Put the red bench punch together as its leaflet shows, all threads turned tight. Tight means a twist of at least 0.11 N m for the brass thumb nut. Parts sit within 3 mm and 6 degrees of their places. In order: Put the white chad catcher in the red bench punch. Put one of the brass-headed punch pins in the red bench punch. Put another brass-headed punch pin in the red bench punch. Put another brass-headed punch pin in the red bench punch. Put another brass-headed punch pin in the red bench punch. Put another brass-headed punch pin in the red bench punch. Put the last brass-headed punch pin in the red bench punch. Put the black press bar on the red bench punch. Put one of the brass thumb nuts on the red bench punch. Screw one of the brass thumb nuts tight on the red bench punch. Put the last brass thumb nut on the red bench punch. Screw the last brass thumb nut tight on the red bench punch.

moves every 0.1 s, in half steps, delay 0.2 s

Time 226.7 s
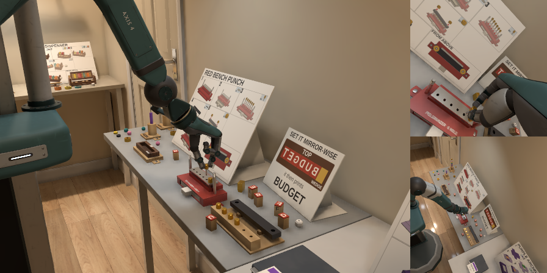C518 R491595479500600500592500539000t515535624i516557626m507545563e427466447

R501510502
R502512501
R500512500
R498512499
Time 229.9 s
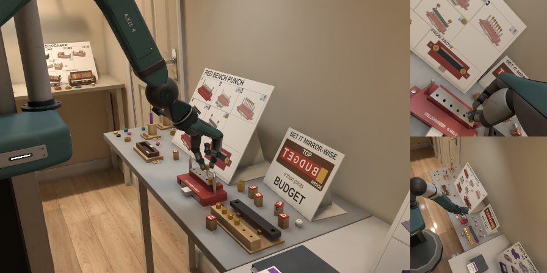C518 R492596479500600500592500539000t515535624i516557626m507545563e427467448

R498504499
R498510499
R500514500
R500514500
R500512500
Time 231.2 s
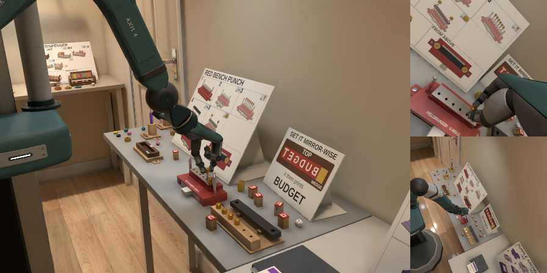C518 R492599479500600500592500539000t515535624i516557626m507545563e429468448

R498488499
hold
hold
R503504503
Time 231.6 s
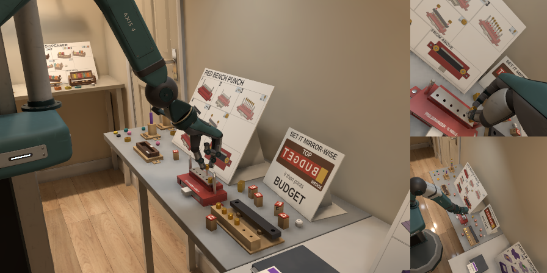C518 R492596479500600500592500539000t516535624i516557626m507545563e427466447

R507508506
R505512504
R502514501
R500514500
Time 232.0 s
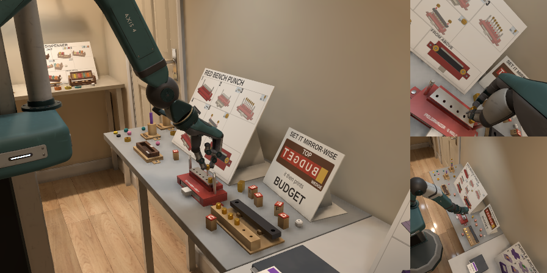C518 R493597480500600500592500539000t516536624i516557626m507545563e428467448

R500512500
R500508500
hold
hold
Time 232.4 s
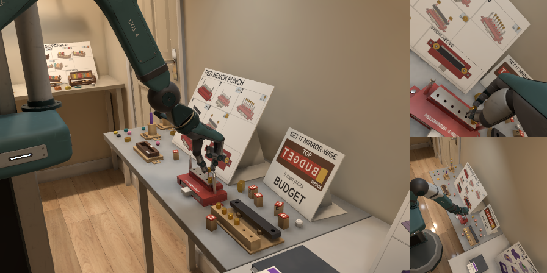C518 R493599480500600500592500539000t516536624i516557626m507545563e429469449

R498498499
R498492499
R500486500
R500482500
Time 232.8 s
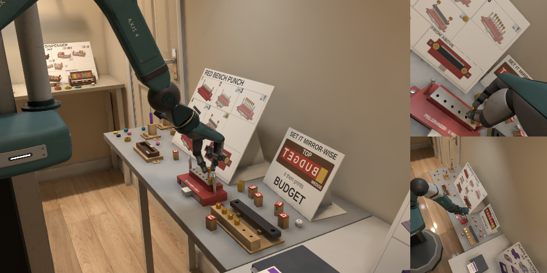C518 R493599480500600500592500539000t516536624i516557626m507545563e429469449

hold
R500494500
hold
hold
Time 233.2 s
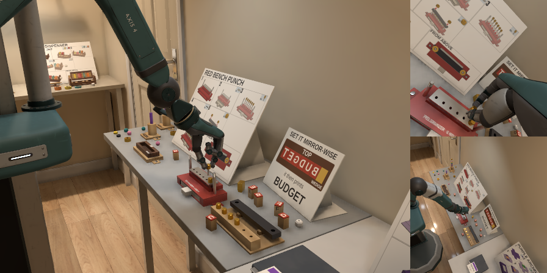C518 R493596480500600500592500539000t516536624i516557626m507545563e428467448

R499504496499502502500
R499510496
R499514496
R501514498
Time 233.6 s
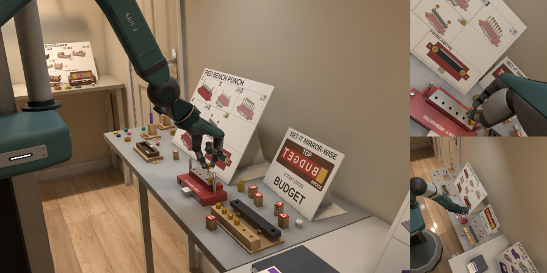C518 R493596480500600500592500539000t516536624i516557626m507545563e428467448

R500512500
R500510500
R498508499
hold
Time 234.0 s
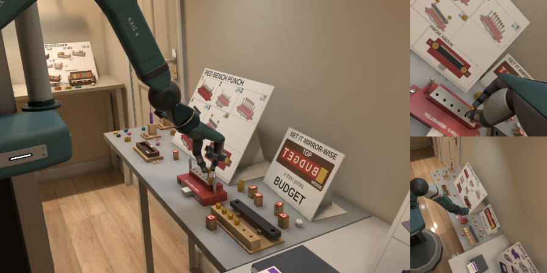C518 R493599479499600500592501539000t516536624i516557626m507545563e429469448

R498506499500500500500
hold
Rt500511497
R498500499
R498492499
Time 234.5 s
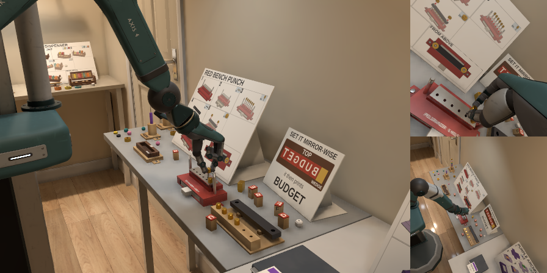C518 R493599479500600500592500539000t516536624i516557626m507545563e429469448

R500486500
R500482500
R500488500
R500494500
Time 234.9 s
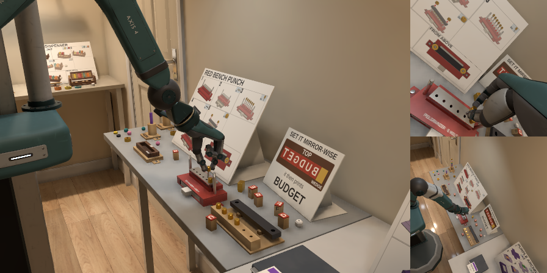C518 R493597479499600500592500539000t516535624i516557626m507545563e428468448

hold
hold
R498506501
R497510503501498498500
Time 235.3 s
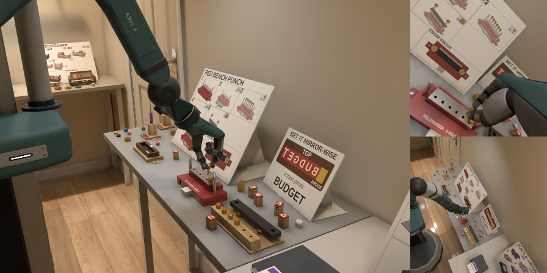C518 R493596479499600500592501539000t516535624i516557626m507545563e428467448

R499514504
R499512502
R498512499
R498512499
